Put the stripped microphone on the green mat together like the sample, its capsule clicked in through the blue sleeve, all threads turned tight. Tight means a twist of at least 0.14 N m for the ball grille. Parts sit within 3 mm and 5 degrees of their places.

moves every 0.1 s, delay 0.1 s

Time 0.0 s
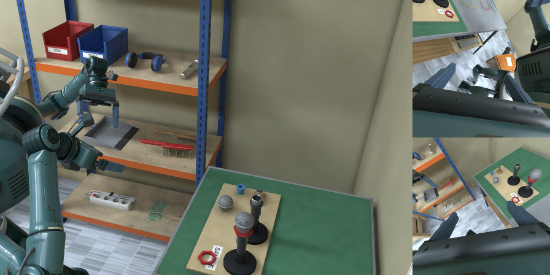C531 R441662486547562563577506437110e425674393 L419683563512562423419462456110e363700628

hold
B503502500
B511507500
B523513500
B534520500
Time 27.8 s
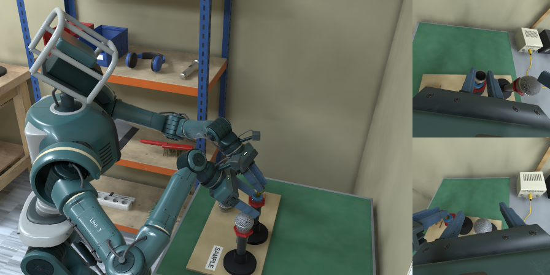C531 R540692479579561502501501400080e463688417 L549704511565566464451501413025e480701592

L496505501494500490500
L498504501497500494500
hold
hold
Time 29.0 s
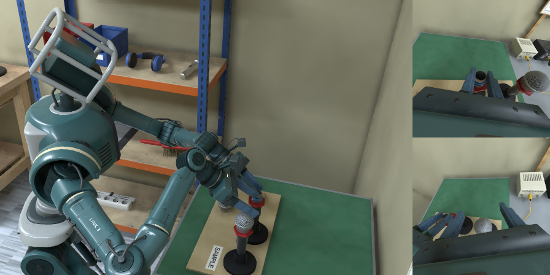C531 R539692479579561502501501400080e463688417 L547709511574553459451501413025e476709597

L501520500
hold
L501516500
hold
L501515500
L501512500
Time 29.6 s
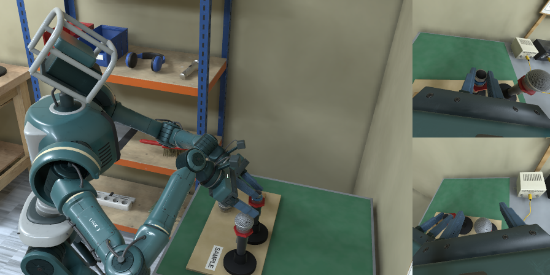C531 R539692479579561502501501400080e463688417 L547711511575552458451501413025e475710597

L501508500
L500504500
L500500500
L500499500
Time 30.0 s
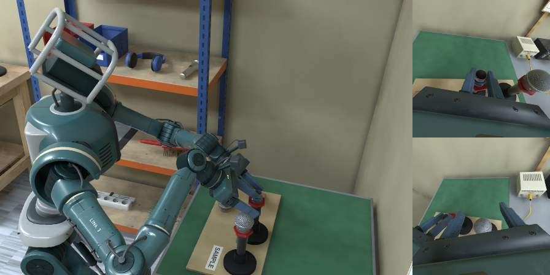C531 R540692479579561502501501400080e463688417 L547711511573554459451501413025e476710597

L500498500
hold
L500497500
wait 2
L500499500
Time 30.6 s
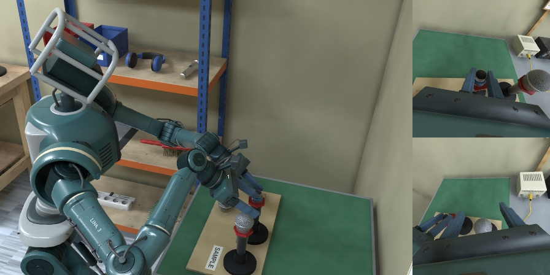C531 R540692479579561502501501400080e463688417 L547711511572556460451501413025e476709596

L500501500500500499520
hold
L500502500500500500500
hold
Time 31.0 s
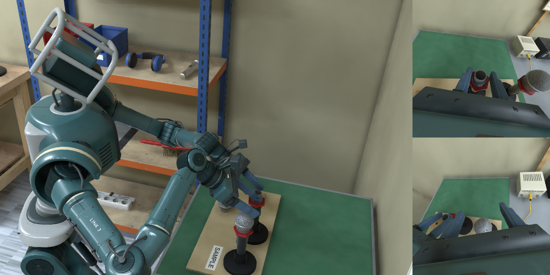C531 R540692479579561502501501400080e463688417 L547711511573555459451501413045e476709596

L499500501
L496493503
R500500501 L492484508500500500515
R499503508499498503500 L490479523500497501500
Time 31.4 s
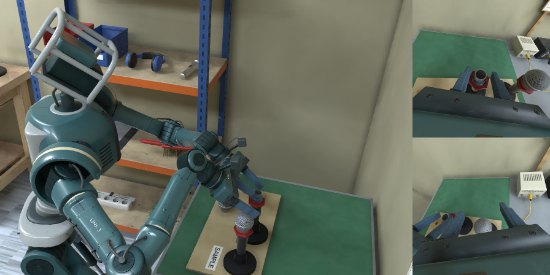C531 R540692479579561502501501400080e463688418 L545707513573555459451501413048e476708598

R497507518498496506500 L489480538500493501500
R495511529497494510500 L491485548500491501500
R494515536496493514500 L492490550501491502500
R493517540496492515500 L493492551501491502500
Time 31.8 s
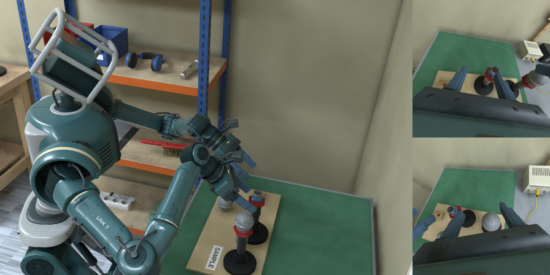C531 R538696488571570505508498400080e468689422 L541701529576556467460500408060e475707607

R493518541496492515500 L493493552500490502500
R492521540495491516500 L493493553500490502500
R492522540495491516500 L493493552501490502500
R492524540496491515500 L493492552501490502500
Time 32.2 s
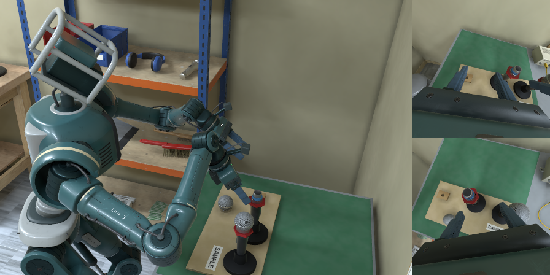C531 R534706508549587507524494403080e482689441 L538697555579559480475500403060e469707624

R492526540496492515500 L492492552500490502500e486499527
R492527539496492515500 L493493549500491502500
R492528539496491515500e513496535 L494493544501492501500
R492530539496491515500e511493534 L495494533501494501500
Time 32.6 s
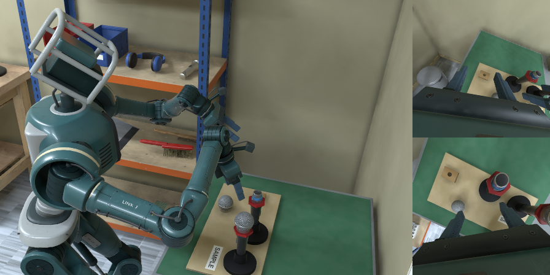C531 R530718526526596506538495408080e489690457 L535694576579560491489500401060e463706635

R492530538496492515500e509498539 L496497521500496501500
R493528534497493513500 L499499510
R494525529497494511500 L500500502500499500500
R495518520498495508500
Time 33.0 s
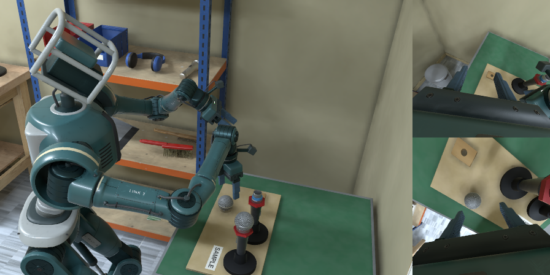C531 R527729540508600502548498412080e491690470 L534693582579561494492500400060e461705638

R497510512499497505500
R499506506
R499503503500499501500
R500501502
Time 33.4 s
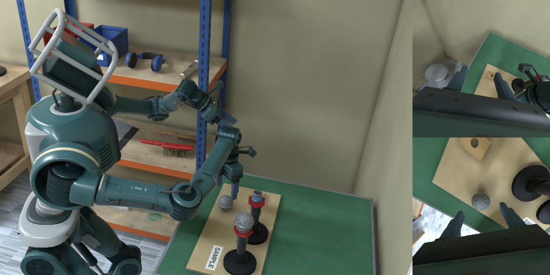C531 R526734545501600500551500414080e491691479 L534693582579561494493500400060e461705638

R500500501
hold
hold
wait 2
R501507499500500500494
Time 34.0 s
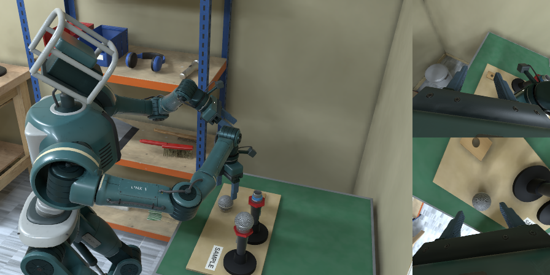C531 R526734545500600500552500414080e491691479 L534693582579561494493500400060e461705638

R502515499
R502520499
R501521500
R500521500500501499500
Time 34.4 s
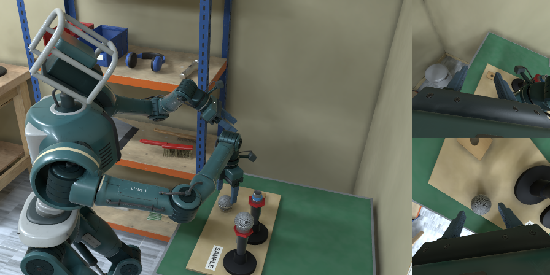C531 R526739545500600500552500414074e491693479 L534693582579561494493500400060e461705638

R500520500
R500516499
R500512500
R500506500
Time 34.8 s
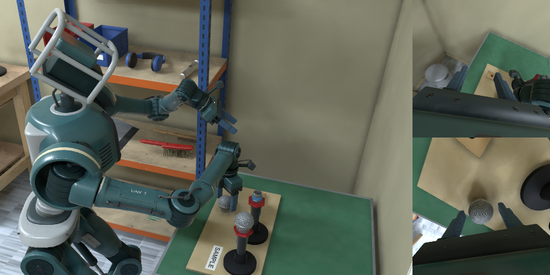C531 R527748545501600500551500414074e490698479 L534693582579561494493500400060e461705638

hold
R500500500
R500500500500500500467
hold
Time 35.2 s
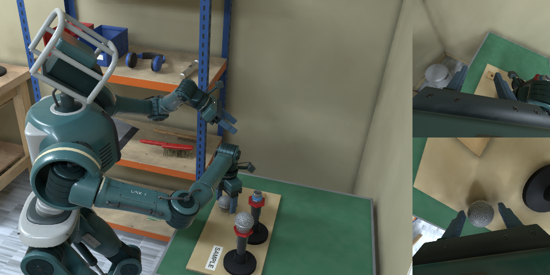C531 R527749545501600500551500414074e490698479 L534693582579561494493500400060e461705638

hold
hold
hold
hold
